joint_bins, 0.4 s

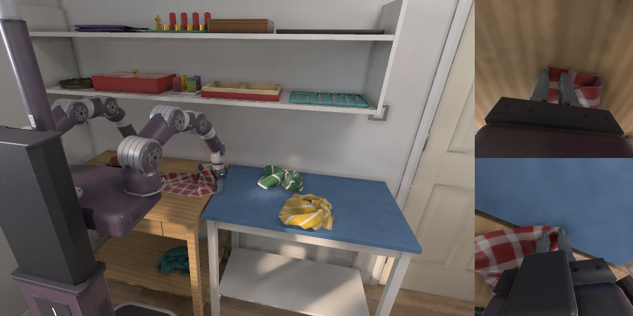R joints 10 64 33 45 0 39 42, 547 -279 814, 0 0 -100, -80 -61 0, 19. L joints -4 64 19 70 0 27 -98, 520 157 814, 0 0 -100, 98 -21 0, 22. Torso joints 786. Base. Camera -578 -639 1537, 88 21 -42, 23 -97 1

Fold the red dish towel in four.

127 131 125 125 129 130 128 27 128 131 126 123 127 132 129 34 128 128 128 128
